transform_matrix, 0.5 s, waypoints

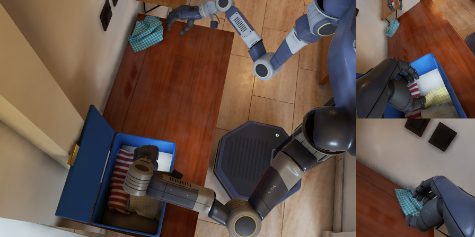R 586 -286 118, 40 22 -89, 90 8 43, 40, tips 15 19 124, 21 74 125, 4 75 125, -12 75 122, -28 77 109. L 518 330 191, -6 9 -99, -18 98 10, 39, tips 15 -20 124, 21 -74 125, 4 -74 125, -12 -75 122, -28 -77 109. Base. Camera 401 558 1233, 7 -37 -93, -97 -23 2
right matrix: -0.165 0.901 0.402 0.586 0.973 0.080 0.218 -0.286 0.164 0.427 -0.889 0.118; gripper: 0.040; thumb: 0.015 0.019 0.124; index: 0.021 0.074 0.125; middle: 0.004 0.075 0.125; ring: -0.012 0.075 0.122; little: -0.028 0.077 0.109
left matrix: -0.982 -0.182 -0.058 0.518 -0.187 0.978 0.095 0.330 0.040 0.104 -0.994 0.191; gripper: 0.039; thumb: 0.015 -0.020 0.124; index: 0.021 -0.074 0.125; middle: 0.004 -0.074 0.125; ring: -0.012 -0.075 0.122; little: -0.028 -0.077 0.109
base: 0.000 0.000 0.000

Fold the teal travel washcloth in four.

right matrix: 0.179 0.883 0.435 0.611 0.979 -0.203 0.008 -0.284 0.095 0.424 -0.901 0.088
left matrix: -0.747 -0.639 -0.181 0.494 -0.625 0.769 -0.137 0.225 0.226 0.011 -0.974 0.212; gripper: 0.040; thumb: 0.015 -0.019 0.124
